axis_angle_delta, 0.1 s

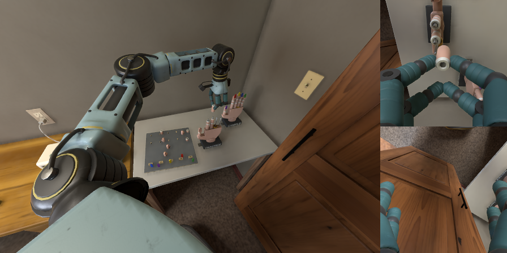R 398 -190 605, 0 0 -100, 0 100 0, 112, tips 19 -66 131, 19 66 131, -19 66 131, -19 -66 131. L 595 269 284, 8 -4 -100, 57 82 1, 12, tips 18 13 130, 19 -15 131, -19 -6 128, -19 6 128. Base. Head 39 46. Camera 117 51 651, 54 44 -72, 63 -78 0

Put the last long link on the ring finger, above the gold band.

right position: 0.0 0.0 0.0; rotation: 0.88 -0.47 0.08 0.1
left position: 1.0 -2.3 -0.2; rotation: -0.66 -0.75 -0.07 0.3; gripper: 0.0; thumb: 0.0 -0.9 -0.4; index: 0.0 1.5 -0.7; middle: 0.0 0.6 -0.4; ring: 0.0 -0.7 -0.4
base: 0.0 0.0 0.0
head: -0.1 0.0
